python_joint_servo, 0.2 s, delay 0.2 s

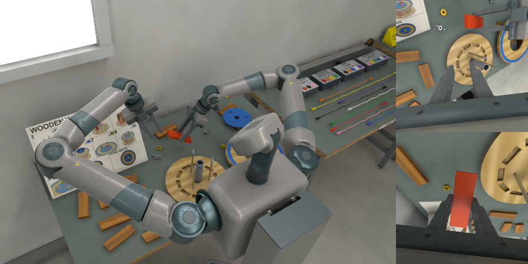R joints 104 39 -111 113 -83 44 -4, 594 -64 980, 14 49 -86, -96 27 -1, 41. L joints 108 42 -90 108 122 -78 55, 527 101 1137, -11 -39 -91, -19 -89 41, 35. Torso joints 699. Base. Camera -363 559 2115, 57 -43 -69, -54 -84 8
right.servo_j([1.818, 0.686, -1.935, 1.969, -1.441, 0.775, -0.077])
right.gripper.move(0.041)
left.servo_j([1.892, 0.724, -1.566, 1.886, 2.127, -1.366, 0.959])
left.gripper.move(0.035)
torso.move(0.699)
base.move(0.000, 0.000, 0.000)

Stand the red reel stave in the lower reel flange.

right.servo_j([1.720, 0.796, -1.814, 2.216, -1.792, 0.421, 0.255])
right.gripper.move(0.029)
left.servo_j([1.834, 0.676, -1.539, 1.816, 2.150, -1.300, 0.876])
